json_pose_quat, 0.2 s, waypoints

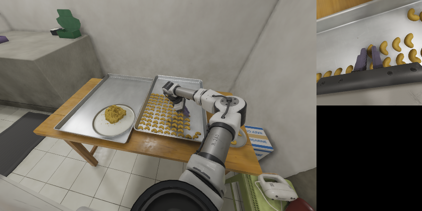R 809 1 25, 2 -61 -79, -100 -5 2, 14. Base. Camera 248 25 616, 68 22 -70, 30 -95 0
{"arm": {"position": [0.809, 0.001, 0.025], "rotation": [0.227, 0.687, -0.652, 0.227], "gripper": 0.014}, "base": [0.000, 0.000, 0.000]}

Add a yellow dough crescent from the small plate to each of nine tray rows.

{"arm": {"position": [0.810, 0.001, 0.019], "gripper": 0.018}}
